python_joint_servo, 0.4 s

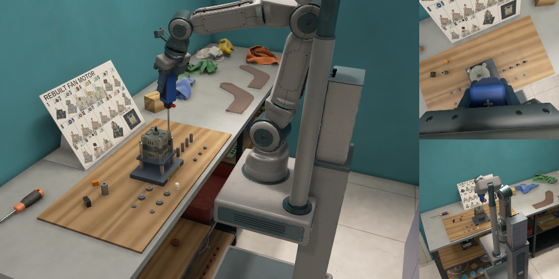R joints 8 -17 20 119 -5 60 33, 400 63 323, 32 -11 -94, -33 -94 0, 42. Torso joints 453. Base. Camera -165 1176 827, 30 -82 -49, -93 -36 2
arm.servo_j([0.141, -0.291, 0.352, 2.080, -0.088, 1.045, 0.578])
arm.gripper.move(0.042)
torso.move(0.453)
base.move(0.000, 0.000, 0.000)

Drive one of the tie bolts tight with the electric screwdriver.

arm.servo_j([0.141, -0.285, 0.353, 2.099, -0.087, 1.024, 0.582])
arm.gripper.move(0.031)
torso.move(0.452)
